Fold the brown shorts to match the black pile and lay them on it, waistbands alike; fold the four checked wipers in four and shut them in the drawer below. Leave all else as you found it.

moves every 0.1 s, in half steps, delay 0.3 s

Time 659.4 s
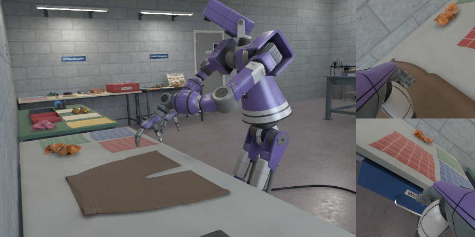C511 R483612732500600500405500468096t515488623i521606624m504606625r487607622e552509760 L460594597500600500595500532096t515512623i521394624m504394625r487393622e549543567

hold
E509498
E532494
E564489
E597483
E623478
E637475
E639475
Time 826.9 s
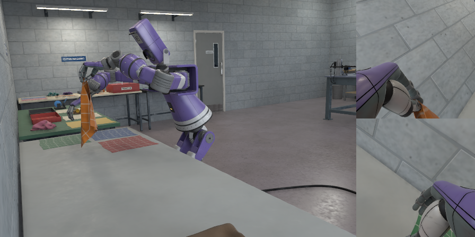C511 R347574677496599490419491442051t515514625i521580625m504580625r487580621e381515770 L376516632442581502581558498000t513457624i521450625m503452626r487453622e481520591

hold
hold
hold
hold
hold
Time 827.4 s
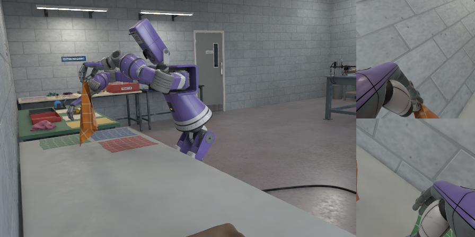C511 R347574677496599490419491442051t515514625i521580625m504580625r487580621e381515770 L376516633442581502581558498000t513457624i521450625m503452626r487453622e481520591

hold
hold
hold
hold
hold
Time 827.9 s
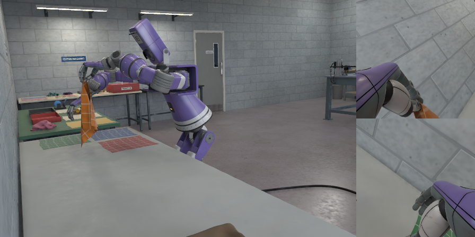C511 R347574677496599490419491442051t515514625i521580625m504580625r487580621e381515770 L376516633442581502581558498000t513457624i521450625m503452626r487453622e481520591

hold
hold
hold
hold
hold
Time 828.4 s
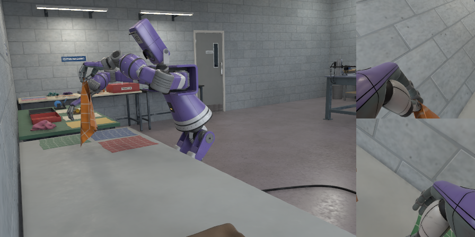C511 R347574677496599490419491442051t515514625i521580625m504580625r487580621e381515770 L376516633442581502581558498000t513457624i521450625m503452626r487453622e481520591

hold
hold
hold
hold
hold
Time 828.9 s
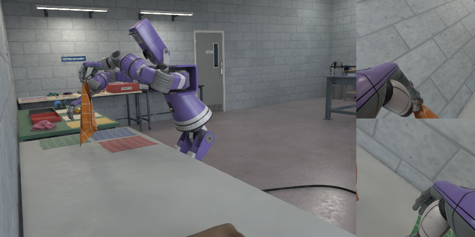C511 R347574677496599490419491442051t515514625i521580625m504580625r487580621e381515770 L376516633442581502581558498000t513457624i521450625m503452626r487453622e481520591

hold
hold
hold
hold
hold
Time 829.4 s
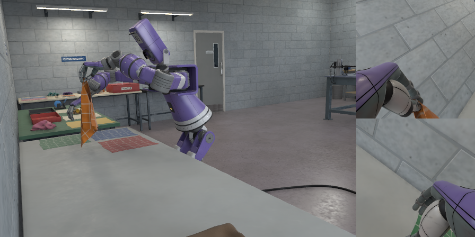C511 R347574677496599490419491442051t515514625i521580625m504580625r487580621e381515770 L376516633442581502581558498000t513457624i521450625m503452626r487453622e481520591

hold
hold
hold
hold
hold
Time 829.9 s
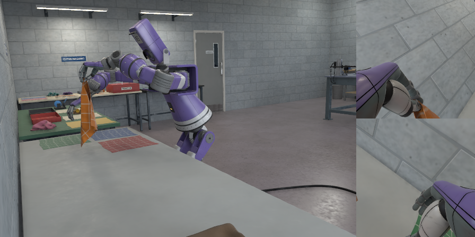C511 R347574677496599490419491442051t515514625i521580625m504580625r487580621e381515770 L376516633442581502581558498000t513457624i521450625m503452626r487453622e481520591

hold
hold
hold
hold
hold
